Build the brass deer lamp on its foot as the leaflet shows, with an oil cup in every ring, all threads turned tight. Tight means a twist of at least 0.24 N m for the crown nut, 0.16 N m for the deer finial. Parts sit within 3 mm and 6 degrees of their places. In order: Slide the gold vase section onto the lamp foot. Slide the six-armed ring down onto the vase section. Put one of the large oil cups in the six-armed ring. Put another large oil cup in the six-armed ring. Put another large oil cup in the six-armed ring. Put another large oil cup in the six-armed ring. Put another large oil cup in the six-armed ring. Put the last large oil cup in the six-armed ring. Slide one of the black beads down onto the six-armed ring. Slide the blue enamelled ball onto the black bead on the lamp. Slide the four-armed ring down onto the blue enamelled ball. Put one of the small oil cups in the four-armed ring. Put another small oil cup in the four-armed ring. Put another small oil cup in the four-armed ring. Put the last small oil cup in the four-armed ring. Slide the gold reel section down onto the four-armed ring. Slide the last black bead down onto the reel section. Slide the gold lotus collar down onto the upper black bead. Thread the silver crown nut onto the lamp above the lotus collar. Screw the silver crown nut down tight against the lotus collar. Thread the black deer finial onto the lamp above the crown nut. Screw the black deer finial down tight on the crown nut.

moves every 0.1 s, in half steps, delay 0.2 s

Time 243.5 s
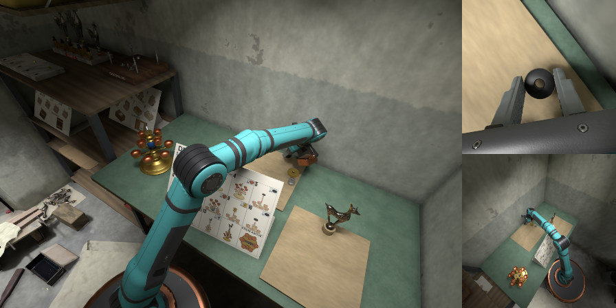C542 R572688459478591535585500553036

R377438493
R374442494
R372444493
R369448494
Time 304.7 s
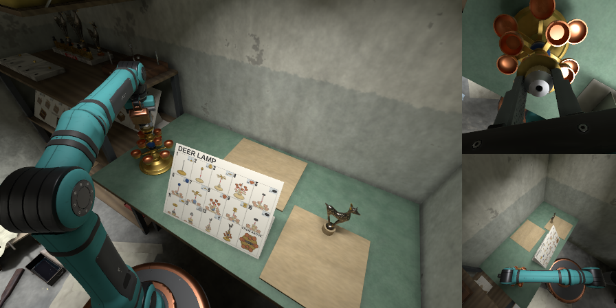C542 R411647452500600500596500527032

hold
hold
hold
R501496498500492500500
R501496498500454500500
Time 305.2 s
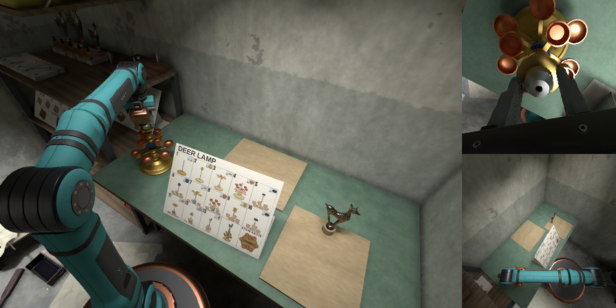C542 R411647452500600500596500527042

R501496498500410500500
R501498498500376500500
R499498497500366500500
R500498497500364500500
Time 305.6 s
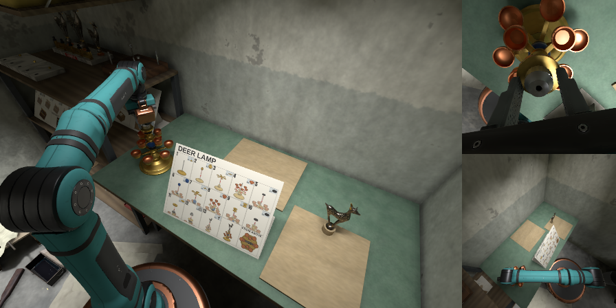C542 R411647452500600500576500565042

R500498497503364500500
R501498497503364501500
R501498498502364500500
R500498498500364500500
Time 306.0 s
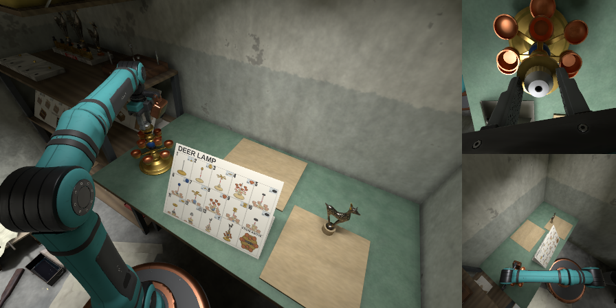C542 R411647452500600500504500600042

R500498498500364500500
R501496498500364500500
R502496497502364501500
R500496497501364501500
